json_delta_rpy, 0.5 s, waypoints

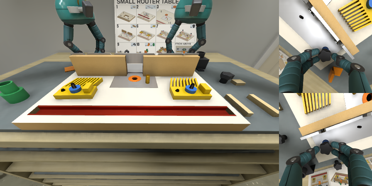R 527 -142 86, 2 1 -100, 29 96 2, 30, tips 0 -24 145, 12 22 146, -12 23 147. L 529 171 84, 3 0 -100, -71 71 -2, 30, tips 0 24 145, 12 -24 146, -12 -22 147. Base. Head 0 38. Camera 189 0 179, 79 0 -62, 0 -100 0

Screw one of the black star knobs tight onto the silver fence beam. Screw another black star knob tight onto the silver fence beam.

{"right": {"position": {"x": 0.8, "y": 0.1, "z": 11.0}, "rotation": {"roll": 0.0, "pitch": 0.0, "yaw": 25.0}, "grip": 0.27, "thumb": {"thumb_x": 0.0, "thumb_y": -1.7, "thumb_z": 0.0}, "index": {"index_x": 0.0, "index_y": 2.0, "index_z": 0.0}, "middle": {"middle_x": 0.0, "middle_y": 1.7, "middle_z": 0.0}}, "left": {"position": {"x": -0.2, "y": -0.9, "z": 12.4}, "rotation": {"roll": 0.0, "pitch": 0.0, "yaw": 24.9}, "grip": 0.28, "thumb": {"thumb_x": 0.0, "thumb_y": 2.3, "thumb_z": 0.0}, "index": {"index_x": 0.0, "index_y": -2.5, "index_z": 0.0}, "middle": {"middle_x": 0.0, "middle_y": -4.2, "middle_z": -0.1}}, "base": {"forward": -0.1, "left": 0.1, "turn_left": 0.0}}
